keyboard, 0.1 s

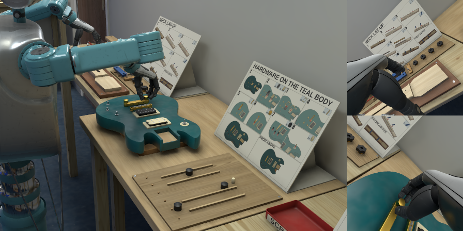R -97 668 1651, 0 100 -1, 88 0 47, 17, tips 14 31 125, 24 63 126, 6 63 125. L -365 564 1927, 0 100 0, -85 0 -53, 96, tips 15 12 123, 21 -106 124, 4 -106 125. Base. Camera 1612, 1 41 91, 100 -1 0

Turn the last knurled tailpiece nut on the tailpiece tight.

R> d1 f1 q11 z6 thumb 1 1 1 middle 0 -1 1
